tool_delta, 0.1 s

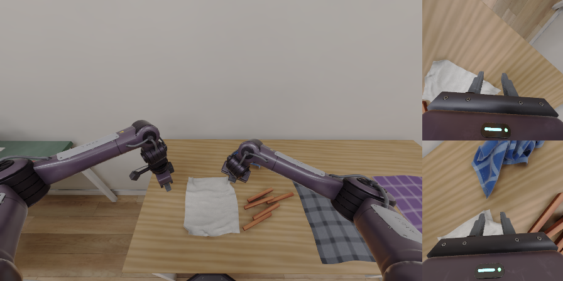R 108 643 406, 7 92 39, 90 11 -42, 34. L -190 611 343, 0 100 0, -51 0 86, 40. Base. Head 0 45. Camera 1534, 0 71 70, 100 0 0

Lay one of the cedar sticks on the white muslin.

R504530504497489515500 L500500500500500500500 E500500
